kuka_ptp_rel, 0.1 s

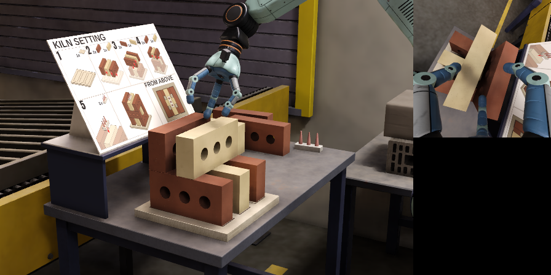R joints -20 23 89 40 53 -6, 481 324 261, -1 59 -81, 100 4 2, 86, tips 0 -51 147, 44 26 146, -44 26 147. Torso joints 198. Base. Camera -408 1524 633, 57 -77 -29, -80 -60 0

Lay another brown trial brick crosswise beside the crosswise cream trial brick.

PTP_REL {A1 1.63, A2 -0.81, A3 0.66, A4 0.27, A5 -0.73, A6 1.39}
GRIP(86.2)
